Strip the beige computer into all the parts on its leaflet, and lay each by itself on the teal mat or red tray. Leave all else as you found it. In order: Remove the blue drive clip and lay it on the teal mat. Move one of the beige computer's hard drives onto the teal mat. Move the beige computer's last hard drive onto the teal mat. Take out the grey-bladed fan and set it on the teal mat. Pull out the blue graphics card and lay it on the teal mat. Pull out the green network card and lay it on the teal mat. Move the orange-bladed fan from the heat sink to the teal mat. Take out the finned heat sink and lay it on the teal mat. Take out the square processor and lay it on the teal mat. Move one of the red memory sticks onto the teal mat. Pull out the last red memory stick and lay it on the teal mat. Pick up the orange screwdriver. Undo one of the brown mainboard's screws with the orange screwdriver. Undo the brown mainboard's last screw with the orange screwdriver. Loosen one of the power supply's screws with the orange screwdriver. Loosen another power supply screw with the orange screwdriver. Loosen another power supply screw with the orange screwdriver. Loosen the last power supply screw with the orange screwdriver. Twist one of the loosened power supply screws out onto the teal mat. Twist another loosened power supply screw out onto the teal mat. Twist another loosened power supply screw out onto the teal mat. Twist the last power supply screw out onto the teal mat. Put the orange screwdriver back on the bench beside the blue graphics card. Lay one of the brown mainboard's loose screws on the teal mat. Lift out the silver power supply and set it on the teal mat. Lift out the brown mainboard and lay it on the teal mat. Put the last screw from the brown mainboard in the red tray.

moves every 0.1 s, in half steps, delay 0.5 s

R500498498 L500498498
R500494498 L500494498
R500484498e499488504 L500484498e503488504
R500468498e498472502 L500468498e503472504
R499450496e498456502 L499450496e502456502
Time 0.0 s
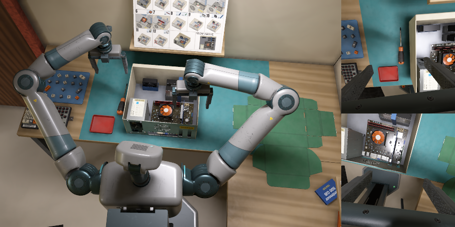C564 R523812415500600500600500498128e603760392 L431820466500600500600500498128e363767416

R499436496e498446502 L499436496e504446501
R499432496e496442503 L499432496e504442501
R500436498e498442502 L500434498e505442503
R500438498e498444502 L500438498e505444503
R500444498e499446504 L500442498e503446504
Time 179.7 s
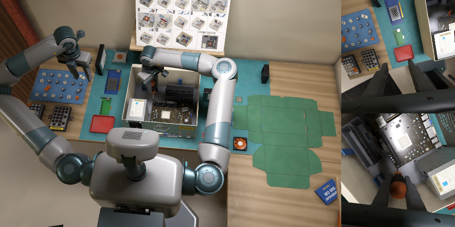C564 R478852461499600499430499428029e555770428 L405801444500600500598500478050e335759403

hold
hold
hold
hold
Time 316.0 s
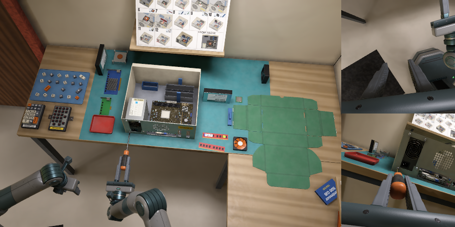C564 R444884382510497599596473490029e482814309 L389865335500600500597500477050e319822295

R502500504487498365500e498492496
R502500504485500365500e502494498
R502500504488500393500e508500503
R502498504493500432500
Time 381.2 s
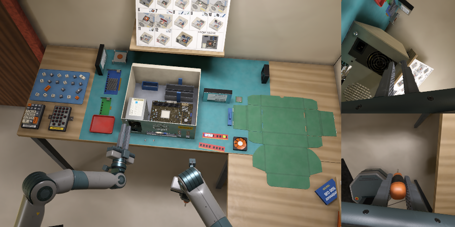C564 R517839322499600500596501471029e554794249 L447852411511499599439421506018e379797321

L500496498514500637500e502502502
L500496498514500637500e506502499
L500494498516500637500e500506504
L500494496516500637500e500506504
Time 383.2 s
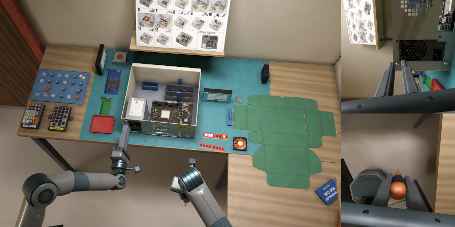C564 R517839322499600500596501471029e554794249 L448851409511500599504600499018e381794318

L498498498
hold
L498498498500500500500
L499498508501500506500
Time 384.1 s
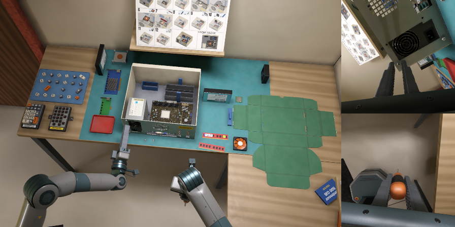C564 R517839322499600500596501471029e554795249 L448851409511500599462592504018e383793317

L498498502
hold
hold
hold
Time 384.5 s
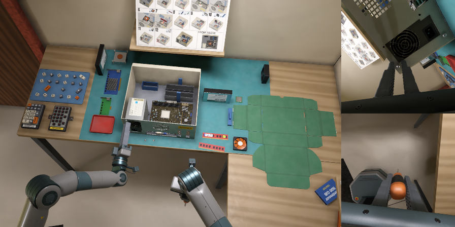C564 R517839322499600500596501471029e554795249 L448851413511500599453588505018e384794317

hold
L496496500
hold
hold
L498498498
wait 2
L498498498
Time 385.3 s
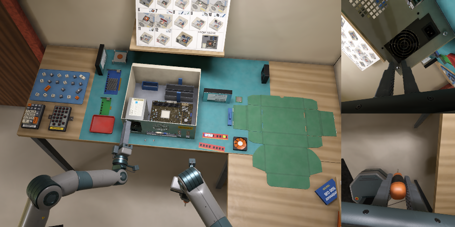C564 R517839322499600500596501471029e554795249 L448851414511500599451587505018e385794317

L498498502
L499498506
L499498508
L499498508
L499498508
L499498506
L498498504
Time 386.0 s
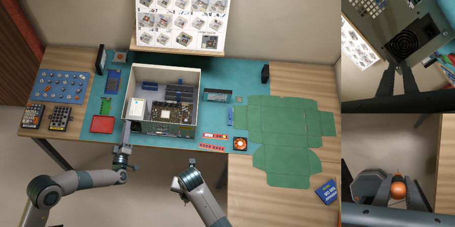C564 R517839322499600500596501471029e554795249 L448851415511500599451587505018e385794317

hold
hold
hold
L498498498
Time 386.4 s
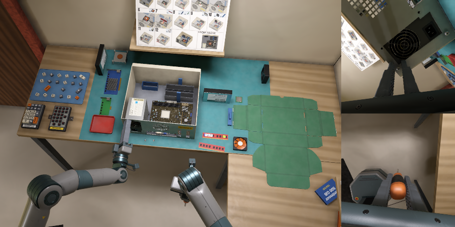C564 R517839322499600500596501471029e554795249 L449851416511500599451587505018e385795317

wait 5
L498496498e495506507
Le487510511
L498496498
L498496498500500500483
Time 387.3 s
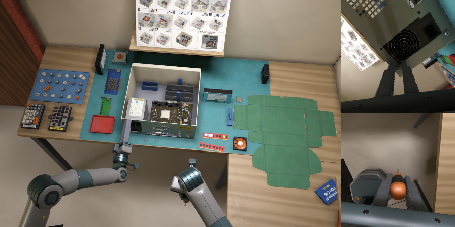C564 R517839322499600500596501471029e554795249 L449852417511500599451587505018e385795317

hold
hold
hold
L498496498499500492500
L498494496495500452500
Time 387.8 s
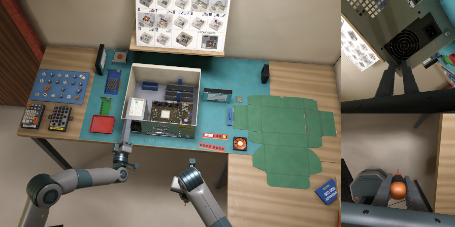C564 R517839322499600500596501471029e554794249 L449851417511500599451587505018e384796318

L500490496491500406500
L499488494485500369500
L497486494483500353500
L495486494483500347500e422586560
L493486493484500345500
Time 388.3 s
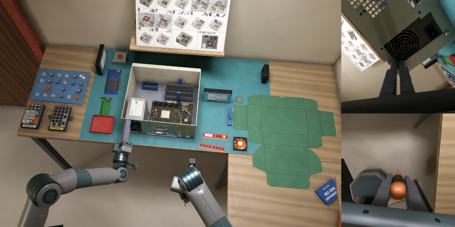C564 R517839322499600500596501471029e554795249 L449851417511500599452588505008e384796319

L489488493484500343500e435594549
L487488493484500343500e451566531
L487490491484500345500e472538517
L485492491483498349500e487516507
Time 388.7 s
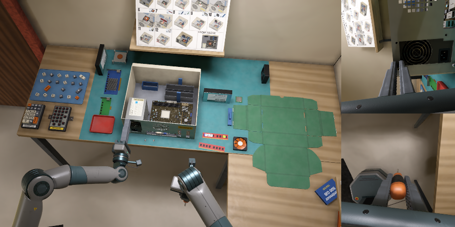C564 R517839322499600500596501471029e554795249 L449850417511501599518598497008e374802325

L485494491483498351500e492504503
L485496491483498351500e496500500
L487498491485498351500e498500500
L487500491485498351500e500496498
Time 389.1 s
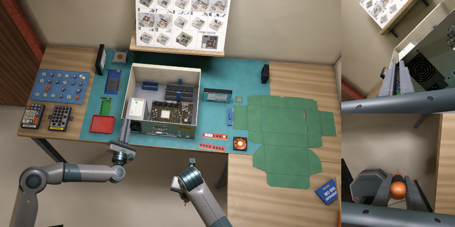C564 R517839322499600500596501471029e554795249 L448849417511500599586551490008e363816333

L489502491485498351500e504500500
L489504491485500351500e502500500
L491506491485500351500e504500500
L493506491485500351500e506500499
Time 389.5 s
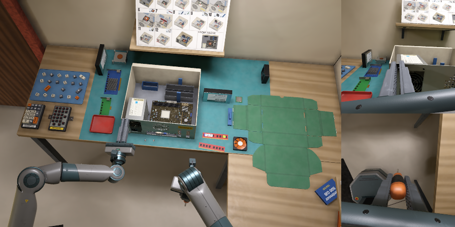C564 R518839322499600500596501471029e555795249 L446848417511501599595471490008e361817334

L495506490483498351500e510502499
L497506490483498351500e512502499
L499506490485498351500e512504499
L501506492485498351500e512508501
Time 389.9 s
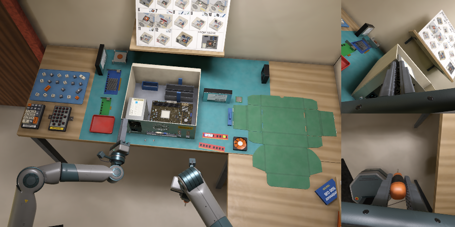C564 R517839322499600500596501471029e554795249 L445849417511501599544410496008e360817334

L503504492485500351500e512506501
L505502491485500349500e514506501
L505500491484500347500e514506501
L507498491484498345500e516510500
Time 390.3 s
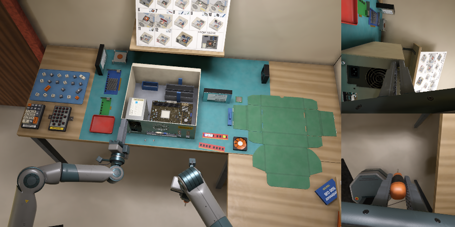C564 R517839322499600500596501471029e554795249 L445851417511501599465407505008e361817334

L505496489486498361500e512510501
L503496494490498404500e510506499
L502498496
L500500498498500480500
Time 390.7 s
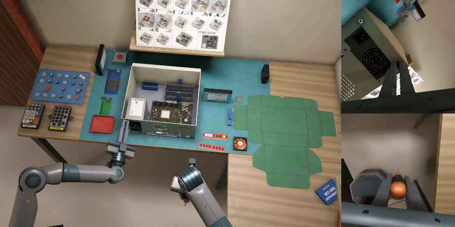C564 R517839322499600500596501471029e554794249 L446852417511501599408463510008e362817334

hold
hold
hold
hold
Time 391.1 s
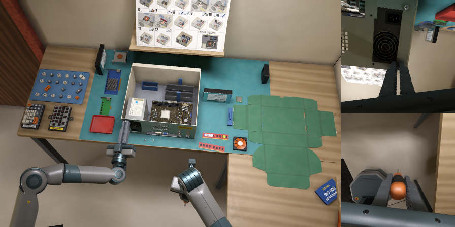C564 R517839322499600500596501471029e554795249 L447852416510500599405530510008e363818334

L497498488500500504500
L498500480499500514500
L501506474500502540500
L506512475501502570500e536454478
L512520479502504600500e557436466
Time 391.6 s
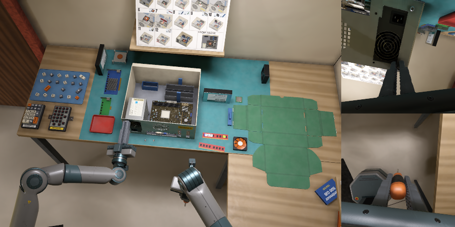C564 R517839322499600500596501471029e554795249 L447852416510500599407535510008e363818334

L516528484500504621500e574430456
L521534488501508631500e581434450
L521536490500510635500e587442447
L519534492499512631500e587450445
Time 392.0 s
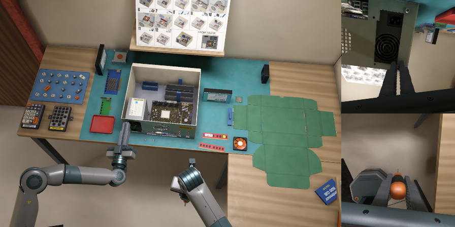C564 R517839322499600500596501471029e554795249 L448853413511502599403524510008e364816333

L519532492501514629500e578464452
L519532492501516625500e548492477
L519532492501518625500e533506489
L517536492500520623500e515520505
